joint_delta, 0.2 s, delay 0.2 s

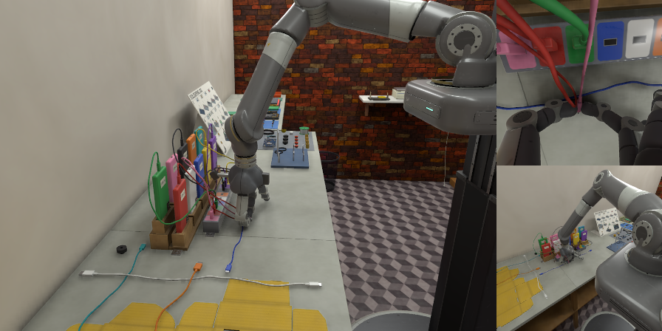R joints 33 71 36 99 119 -47 -14, 582 -48 806, -2 -7 -100, -26 -96 7, 4, tips 0 -15 158, 30 125 157, 0 12 161, -30 122 160. Torso joints 910. Base. Camera 583 951 1338, 0 -94 -34, -100 1 -1

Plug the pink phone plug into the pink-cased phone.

R500500500500500500500496t500505496i500492507m500491494r500492506 B500500500
